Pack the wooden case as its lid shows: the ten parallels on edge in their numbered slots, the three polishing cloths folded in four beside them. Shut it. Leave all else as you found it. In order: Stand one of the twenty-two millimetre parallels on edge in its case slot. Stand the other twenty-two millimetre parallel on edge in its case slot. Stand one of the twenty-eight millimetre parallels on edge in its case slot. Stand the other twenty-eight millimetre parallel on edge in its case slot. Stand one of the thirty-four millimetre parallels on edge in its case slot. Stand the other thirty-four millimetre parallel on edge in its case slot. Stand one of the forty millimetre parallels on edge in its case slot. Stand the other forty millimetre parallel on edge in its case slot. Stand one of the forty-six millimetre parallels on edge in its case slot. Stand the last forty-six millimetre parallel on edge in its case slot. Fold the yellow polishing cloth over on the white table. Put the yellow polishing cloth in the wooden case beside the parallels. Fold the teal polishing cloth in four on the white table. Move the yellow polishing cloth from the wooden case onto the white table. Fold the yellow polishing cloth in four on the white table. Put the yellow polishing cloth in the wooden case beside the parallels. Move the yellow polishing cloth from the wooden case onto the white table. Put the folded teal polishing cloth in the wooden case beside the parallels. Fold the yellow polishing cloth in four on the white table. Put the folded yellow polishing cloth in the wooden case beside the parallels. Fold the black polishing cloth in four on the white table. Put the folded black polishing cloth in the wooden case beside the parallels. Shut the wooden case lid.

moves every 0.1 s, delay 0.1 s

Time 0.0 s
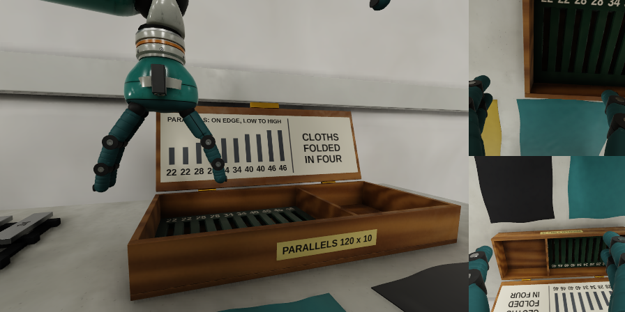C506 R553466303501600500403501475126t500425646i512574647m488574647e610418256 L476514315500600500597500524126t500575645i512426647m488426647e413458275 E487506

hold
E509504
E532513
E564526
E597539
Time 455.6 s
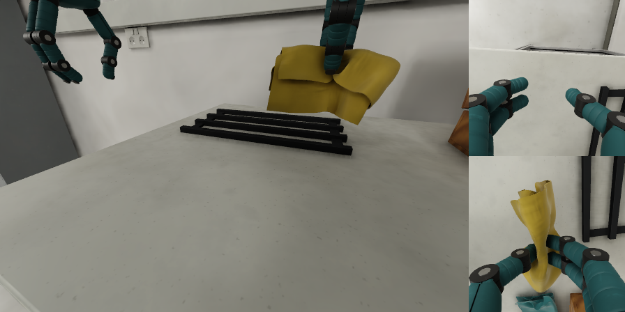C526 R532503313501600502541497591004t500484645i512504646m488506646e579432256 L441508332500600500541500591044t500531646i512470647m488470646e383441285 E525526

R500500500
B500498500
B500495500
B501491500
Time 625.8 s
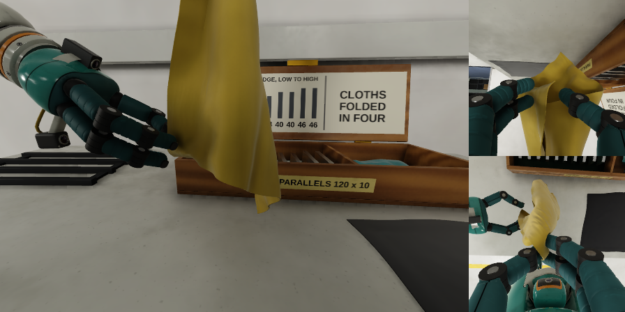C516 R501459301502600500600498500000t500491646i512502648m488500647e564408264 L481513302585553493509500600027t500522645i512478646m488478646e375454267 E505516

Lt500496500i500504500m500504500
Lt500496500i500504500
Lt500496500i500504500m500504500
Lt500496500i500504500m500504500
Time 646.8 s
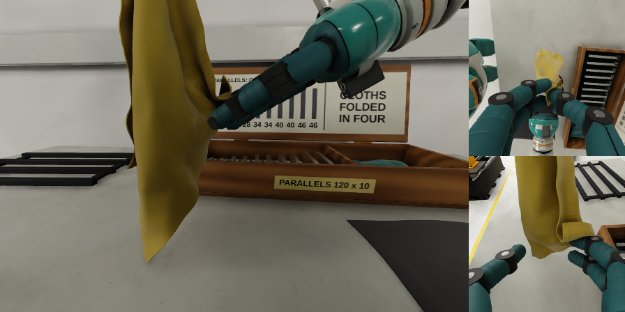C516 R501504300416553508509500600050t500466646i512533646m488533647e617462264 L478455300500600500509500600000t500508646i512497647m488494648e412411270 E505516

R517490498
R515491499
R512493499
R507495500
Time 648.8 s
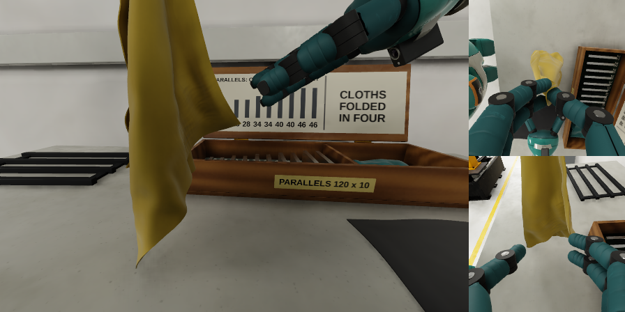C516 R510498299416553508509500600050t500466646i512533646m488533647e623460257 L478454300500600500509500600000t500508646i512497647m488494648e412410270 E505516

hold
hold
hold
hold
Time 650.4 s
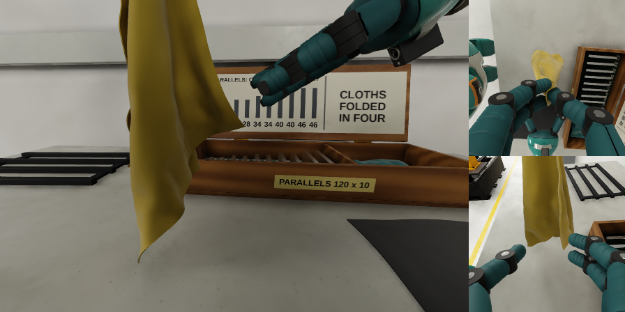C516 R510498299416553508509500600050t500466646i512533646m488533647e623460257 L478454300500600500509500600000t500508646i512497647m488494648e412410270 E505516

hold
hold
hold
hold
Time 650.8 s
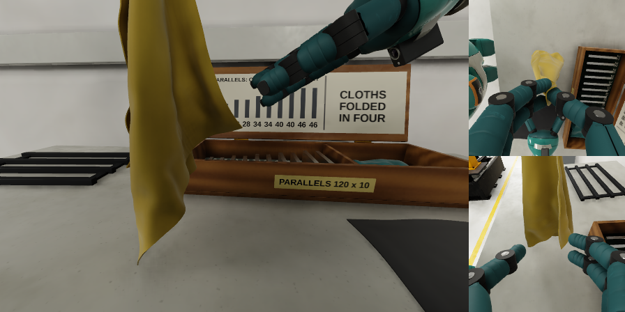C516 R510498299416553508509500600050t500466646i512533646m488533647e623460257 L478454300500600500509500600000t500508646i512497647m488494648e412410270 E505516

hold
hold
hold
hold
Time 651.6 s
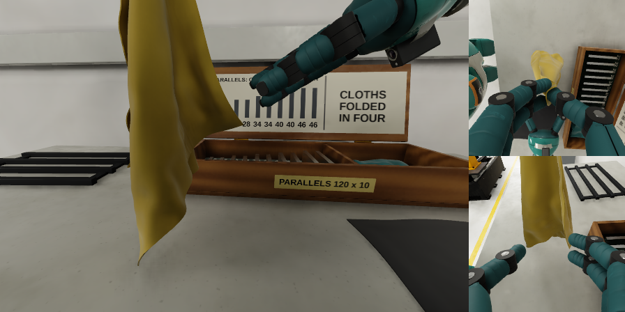C516 R510498300416553508509500600049t500466646i512533646m488533647e623460257 L478454300500600500509500600000t500508646i512497647m488494648e412410270 E505516

R496505510t500504499i500497499m500496499
R495506511t500502500i500497500m500498500
R494506512t500506499i500495499m500495499
R494506511t500500501i500499500m500500501
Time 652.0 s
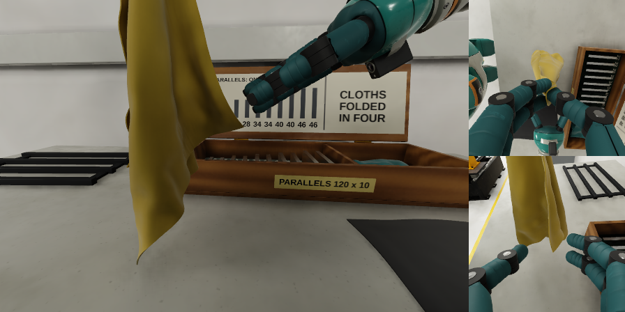C516 R508501304416553508509500600044t500469645i512531646m488530647e620462260 L478454300500600500509500600000t500508646i512497647m488494648e412410270 E505516

R493506509t500499500m500501500
R492507506m500501500
R491506503
R491505502
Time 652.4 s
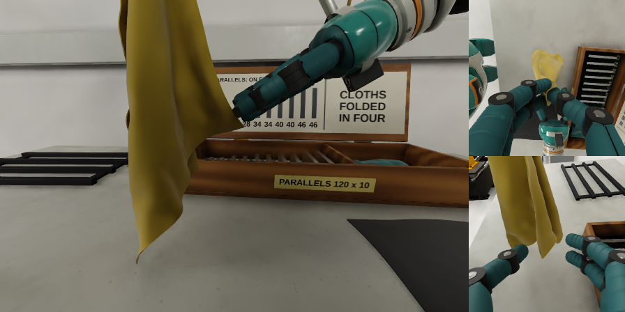C516 R505504308416553508509500600044t500469645i512530646m488530647e617464264 L478454300500600500509500600000t500508646i512497647m488494648e412410270 E505516

R491506501
R491506500
R492505501
R494503501
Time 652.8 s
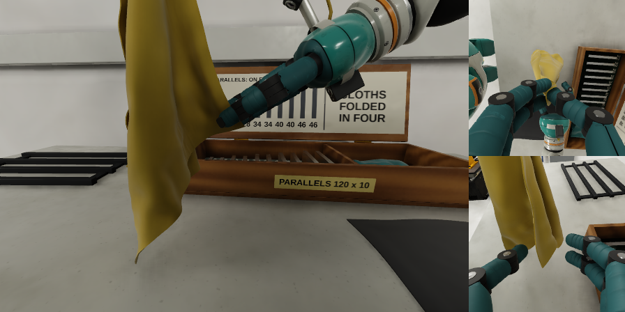C516 R501506308416553508509500600044t500469645i512530646m488530646e615465267 L478454300500600500509500600000t500508646i512497647m488494648e412410270 E505516

R496502500
R498501500
hold
hold
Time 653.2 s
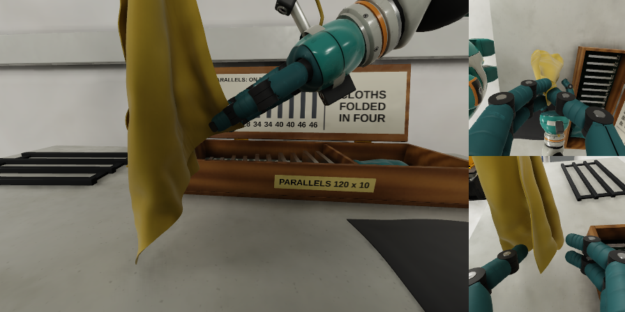C516 R499507308416553508509500600044t500469645i512530646m488530646e613466269 L478454300500600500509500600000t500508646i512497647m488494648e412410270 E505516

hold
Rt500504500i500497500m500496500
Ri500496500m500495500
Rt500504500
Rt500504500i500496500m500495500
Rt500504500i500496500m500495500
Rt500504500i500496500
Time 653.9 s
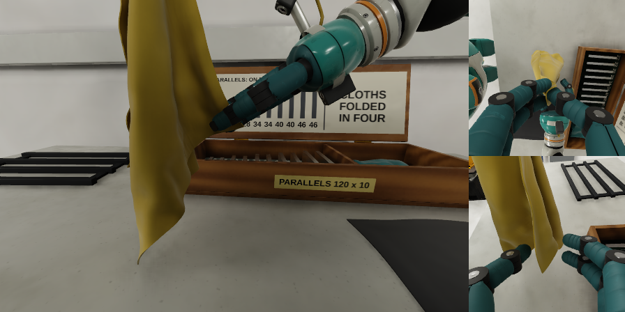C516 R499507308416553508509500600035t500473645i512526646m488525646e613466269 L478454300500600500509500600000t500508646i512497647m488494648e412410270 E505516

Rt500504500i500496500m500495500
Rt500504500i500496500m500495500
Rt500504500i500496500
Rt500504500i500496500m500495500
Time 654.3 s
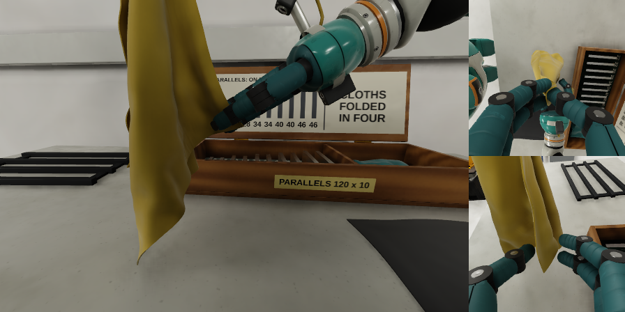C516 R499507308416553508509500600025t500478645i512521646m488519646e613466269 L478454300500600500509500600000t500508646i512497647m488494648e412410270 E505516

Rt500504500i500496500m500495500
Rt500504500i500496500
Rt500504500i500496500m500495500
Rt500504500i500496500m500495500
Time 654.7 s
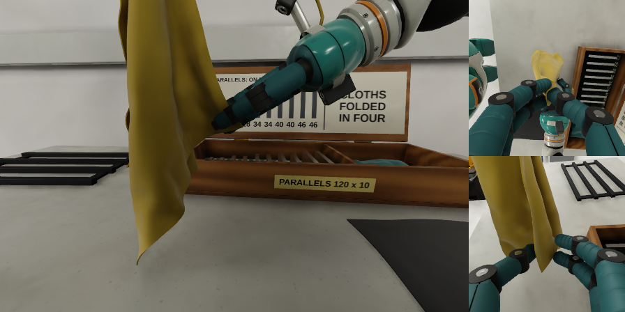C516 R499507309416553508509500600016t500483645i512517646m488514646e613466269 L478454300500600500509500600000t500508646i512497647m488494648e412410270 E505516

Rt500504500i500496500m500495500
Rt500504500i500496500m500495500
Rt500504500i500496500m500495500
Rt500504500i500496500m500495500
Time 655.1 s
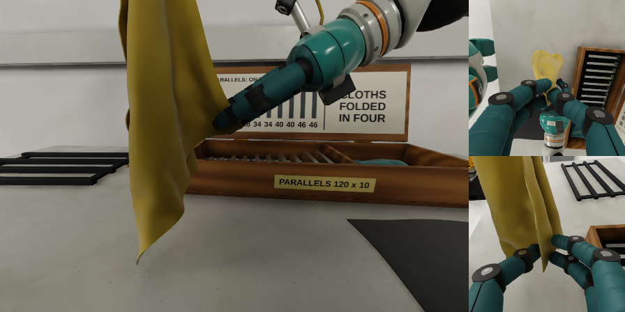C516 R499507308416553508509500600006t500487645i512513646m488509647e613466269 L478454300500600500509500600000t500508646i512497647m488494648e412410270 E505516

Rt500504500i500496500m500495500
Rt500504500i500496500m500495500
Rt500504500i500496500m500495500
Rt500505500i500496500
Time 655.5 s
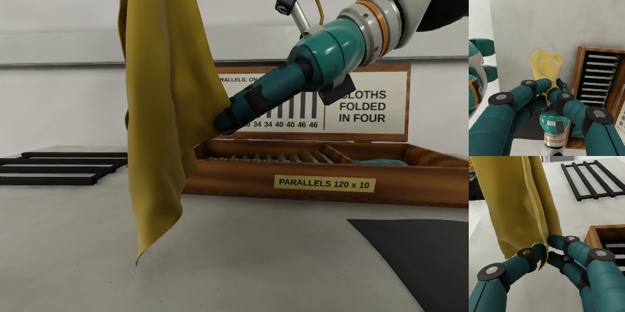C516 R499507308416553508509500600000t500491646i512508646m488504647e613466269 L478454300500600500509500600000t500508646i512497647m488494648e412410270 E505516

Rt500506500i500496501
Rt500502499i500495500
Ri500494500
Rt500507497i500496498m500493497
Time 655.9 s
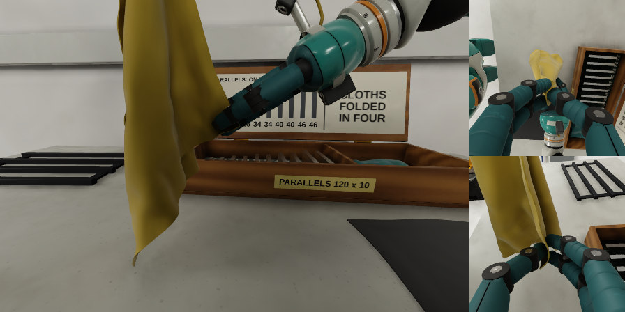C516 R499507308416553508509500600000t500492647i512506648m488505649e613466269 L478454300500600500509500600000t500508646i512497647m488494648e412410270 E505516

Rt500511496i500495497m500491496
Rt500514495i500493496m500489495
hold
hold
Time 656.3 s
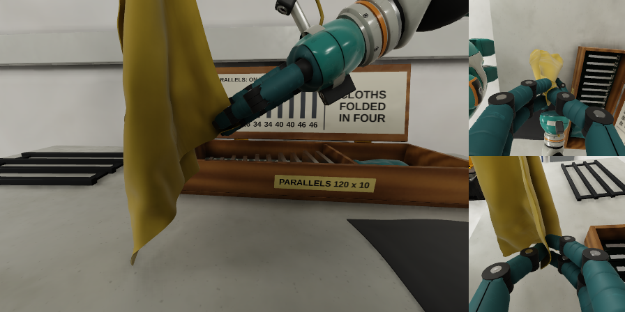C516 R499507308416553508509500600000t500493647i512505647m488504648e613466269 L478454300500600500509500600000t500508646i512497647m488494648e412410270 E505516

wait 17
R501500499500500499500 L499501499
R503499498500500498500
R504498497500500497500 L498501499
R505498497499500496500 L498502499
R507498497499500495500 L498503499
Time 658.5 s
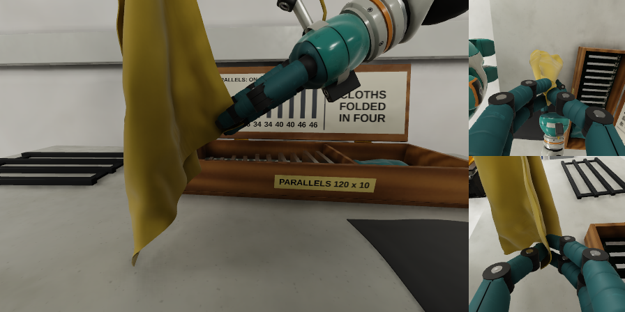C516 R500506308417555508509500600000t500493647i512505647m488504648e613464268 L477455300500600500509500600000t500508646i512497647m488494648e411410270 E505516

R508497496499500495500 L497504498
R508497495500500494500e501484496 L497504497
R508496494500500493500 L496504498
R508494494499499492500 L496505498
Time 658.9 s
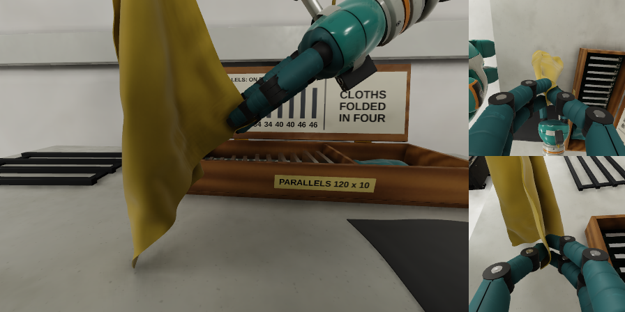C516 R504505306422562507510500600000t500493647i512505647m488504648e614458267 L476456299500600500509500600000t500508646i512497647m488494648e409410269 E505516

R509494494499499492500 L495506497
R510493494499500491500 L495505497
R510493493499500491500 L495505497
R509492493500500491500t500512494 L495506497
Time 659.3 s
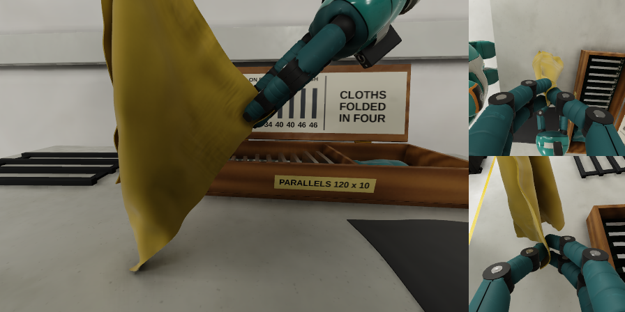C516 R508503303430571506509500600000t500493647i512505647m488504648e614452265 L474459298500600500509500600000t500508646i512497647m488494647e407411269 E505516

R509491493500500490500 L495507496
R509489493499500490500 L495506496
R509489492499500490500 L494506496
R508489492499500489500 L494506497
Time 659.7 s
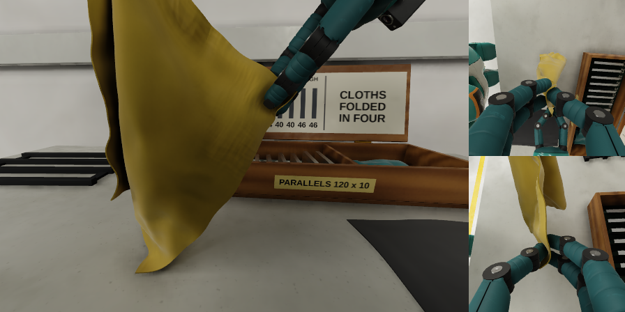C516 R512499300441580506509500600000t500494646i512505647m488504648e613445263 L472461296500600500509500600000t500508646i512497647m488494647e404413268 E505516

R507488492499500489500 L495507497
R506487493499500490500 L494507496
R506487493499500490500e490482499 L494507496
R505487493499500489500 L495506497
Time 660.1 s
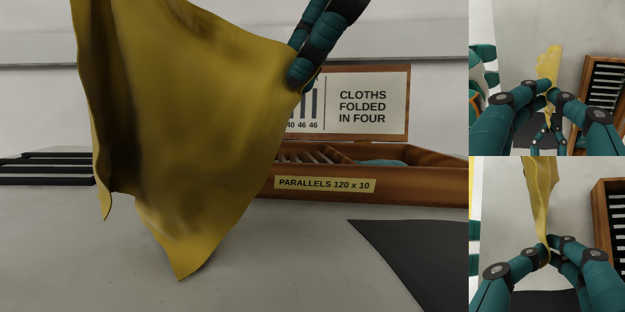C516 R516494297454589504509500600000t500494646i512505647m488503648e610439263 L469464295500600500509500600000t500508646i512497647m488494647e401414267 E505516

R504487492499500489500 L494506497
R504487493499499490500 L494506496
R503486494499499490500 L495506496
R502486494499500491500 L495506497
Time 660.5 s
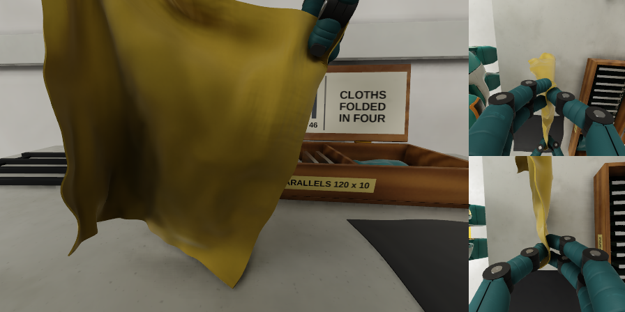C516 R518488293468595503509500600000t500494646i512505647m488503648e605431263 L467467293500600500509500600000t500508646i512497647m488494647e398415266 E505516

R501487493499500491500 L495506497
R501487494499500491500 L495506497
R501487495500500492500 L495505497
R500488495500500492500 L496505497
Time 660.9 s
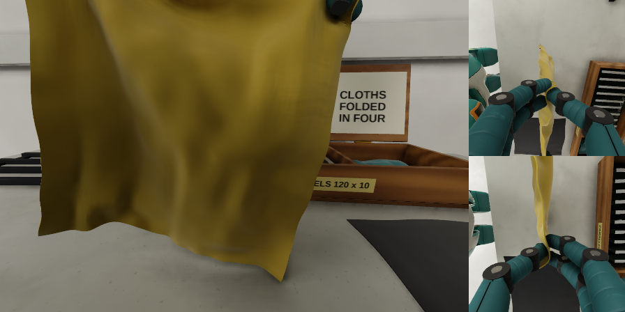C516 R519482291482598501509500600000t500494646i512505647m488503648e600426264 L465470292500600500509500600000t500508646i512497647m488494647e396417265 E505516

R499489495499500493500 L497504498
R499490496499500494500 L497504498
R499491497500500494500 L497504498
R499492497500500494500 L497503498
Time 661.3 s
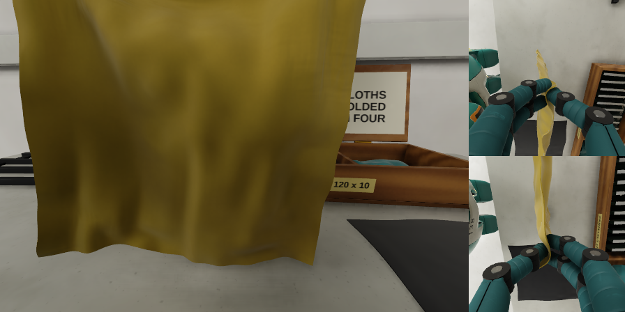C516 R519477289492600501509500600000t500494646i512505647m488503648e594421265 L463472290500600500509500600000t500508646i512497647m488494647e394418265 E505516

R499494497499500496500 L497502499
R499495498499500497500 L498502499
R499497499500500498500 L499502499
R499498499
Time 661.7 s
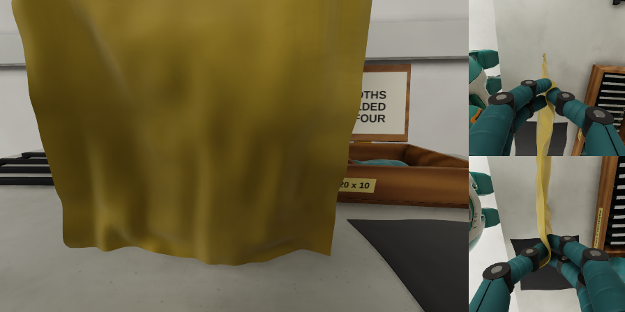C516 R519474287499600500509500600000t500494646i512505647m488503648e590419265 L462473290500600500509500600000t500508646i512497647m488494647e393419264 E505516

R500499499500500499500
hold
hold
hold
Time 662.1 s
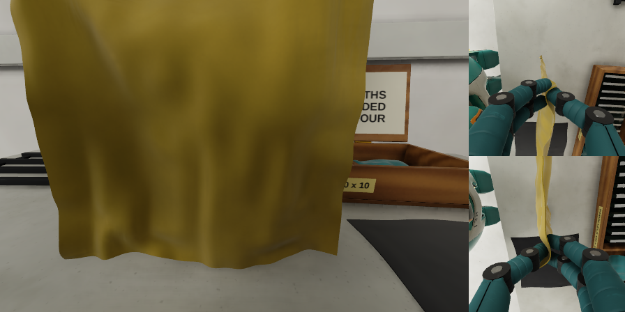C516 R519473287500600500509500600000t500494646i512505647m488503648e589418265 L462473290500600500509500600000t500508646i512497647m488494647e392419264 E505516

E503511
E507533
E511553
E512556
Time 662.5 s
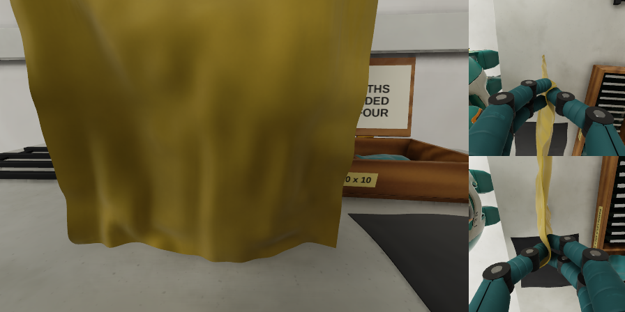C516 R519470289500600500509500600000t500494646i512505647m488503648e590415267 L462470291500600500509500600000t500508646i512497647m488494647e393416266 E506519

E509539
hold
hold
hold
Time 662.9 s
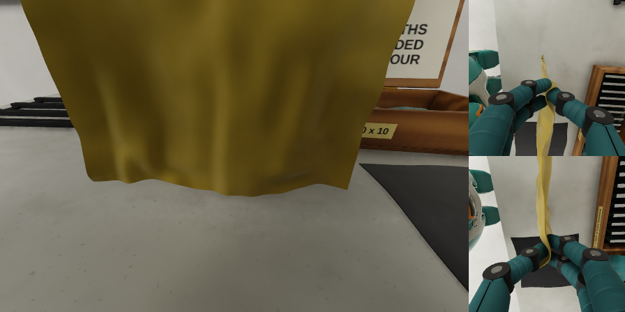C530 R521467287500600500513500599000t500494646i512505647m488503648e591412263 L464467292500600500513500599000t500508646i512497647m488494647e393412269 E508530

hold
hold
hold
hold
R500501500 L500501499
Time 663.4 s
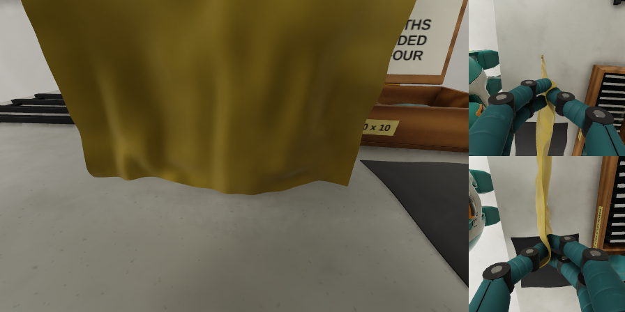C529 R523467287500600500514500599000t500494646i512505647m488503648e593412261 L467467292500600500514500599000t500508646i512497647m488494647e396413270 E508530

R500502499 L499503498
R501507497e502499498 L498507497
R502511496 L498511496
R502515500 L498514499
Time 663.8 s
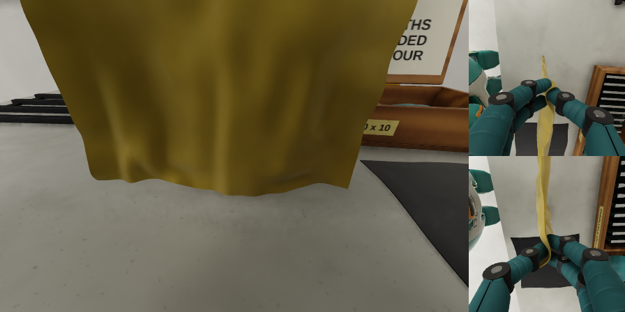C529 R523469286500600500514500599000t500494646i512505647m488503648e593412261 L466468291500600500514500599000t500508646i512497647m488494647e395413270 E508530

R502517506 L499516505
R502517512 L501518512
R503517516 L502517516e505503507
R503517518 L502517517e506502507
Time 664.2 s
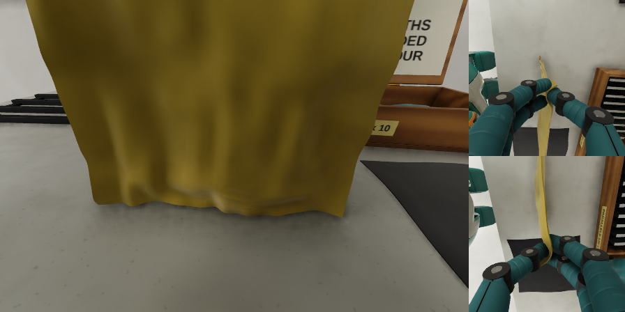C529 R524476288500600500514500599000t500494646i512505647m488503648e594415263 L466475293500600500514500599000t500508646i512497647m488494647e395415272 E508530

R502517517 L503516517
R502515517 L503516518
R502517518 L502518519
R502516518 L502517518
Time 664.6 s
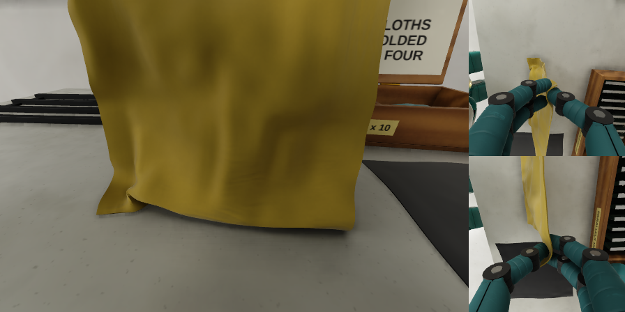C529 R526483296500600500514500599000t500494646i512505647m488503648e594419267 L467483301500600500514500599000t500508646i512497647m488494647e398417276 E508530

R502517518e498507506 L502517518
R502517518 L503517518
R502516518 L503517518
R502516517 L502517518
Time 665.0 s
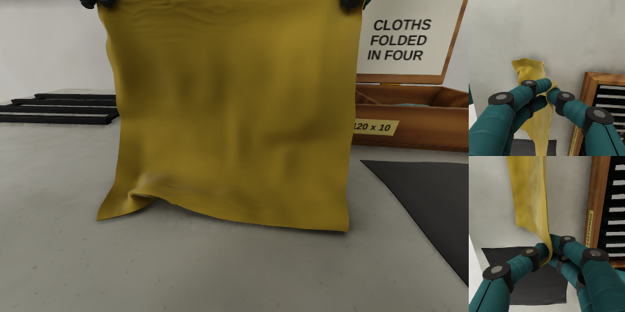C529 R527491304501600500514500599000t500494646i512505647m488503648e592423270 L468490309500600499514501599000t500508646i512497647m488494647e401420280 E508530

R502517517500500501500 L502517518
R502517517 L502517517
R503517518 L502516518
R502516518 L502516517
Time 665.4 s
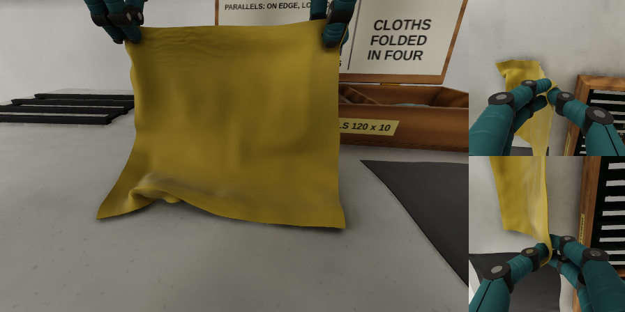C529 R528498312500600499514501599000t500494646i512505647m488503648e591429274 L469498317500600499514501599000t500508646i512497647m488494647e404424285 E508530

R502515517 L502516517
R502514515 L503514515e510503507
R502511512 L502512512e507504506
R501507507 L501507507e505503504
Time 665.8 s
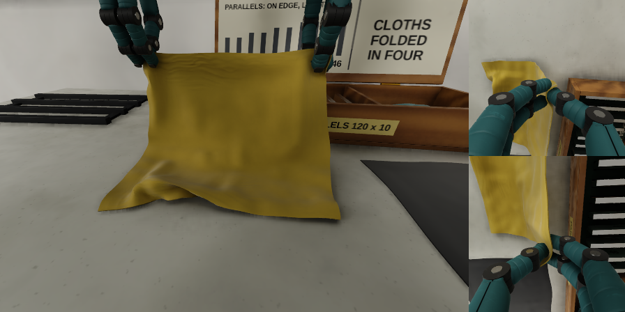C529 R529505319500600499514501599000t500494646i512505647m488503648e589434277 L470505324500600499514501599000t500508646i512497647m488494647e408427289 E508530

R500503504e498499500 L500503503e502501501
R500501501 L500501501e501501501
hold
L500502500
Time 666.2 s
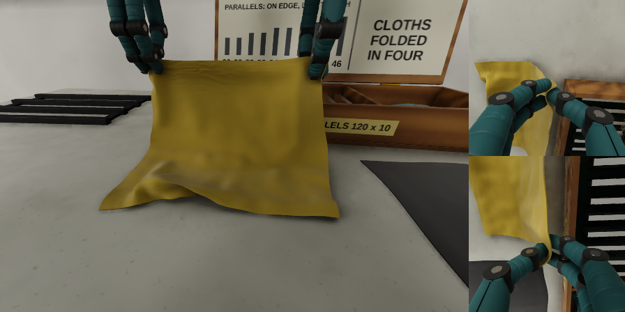C529 R529506321500600500514500599000t500494646i512505647m488503648e588434278 L471506326500600500514500599000t500508646i512497647m488494647e409427290 E508530

hold
hold
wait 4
R500501499 L500500499
R500501497 L500500497
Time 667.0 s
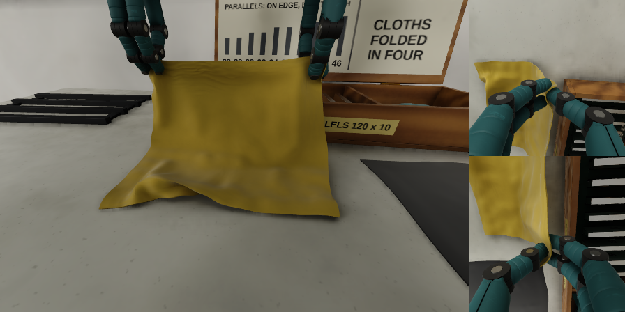C529 R529507321500600500514500599000t500494646i512505647m488503648e588434278 L471507326500600500514500599000t500508646i512497647m488494647e409427290 E508530

R500501494 L500501493
R500502490 L500502489
R500503487 L499503485
R500504484 L499503483
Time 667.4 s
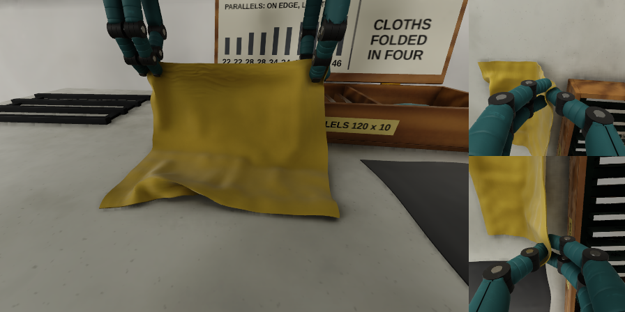C529 R529507319500600500514500599000t500494646i512505647m488503648e589434277 L471507323500600500514500599000t500508646i512497647m488494647e408427289 E508530

R499505483 L499504482
R499506483 L499505482
R499507483 L498506482
R498508483e502498498 L497507483
